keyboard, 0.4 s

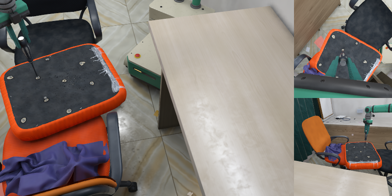R -513 820 923, -1 100 0, 69 0 73, 35. Camera 1684, 1 79 61, 100 -1 0

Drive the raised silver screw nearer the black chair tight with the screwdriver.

> e23 x9
